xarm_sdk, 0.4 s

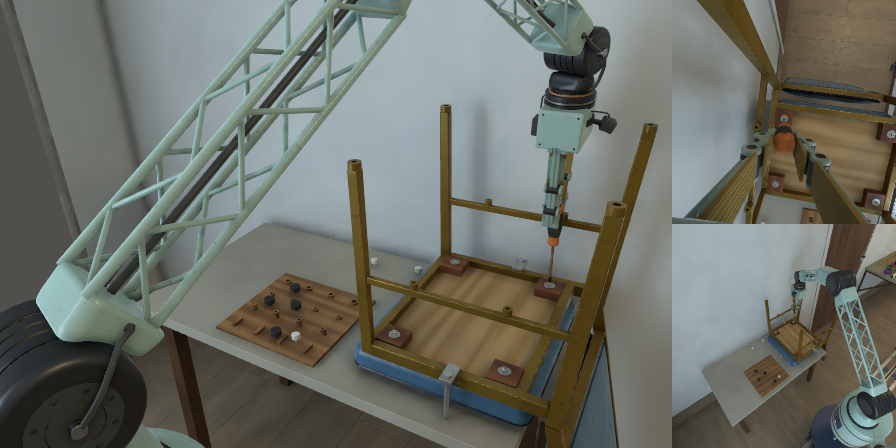R 461 -866 289, 7 -4 -100, -67 74 -8, 32. Base. Camera -447 -189 803, 87 -20 -44, -25 -97 -6
arm.set_servo_cartesian([460.6, -866.4, 289.0, -175.5, 1.1, -137.5])
arm.set_gripper_position(153)
base.move(0.0, 0.0, 0.0)

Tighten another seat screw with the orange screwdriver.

arm.set_servo_cartesian([455.6, -864.5, 289.1, -176.5, -1.9, -100.4])
arm.set_gripper_position(0)
base.move(0.2, 0.1, 0.0)
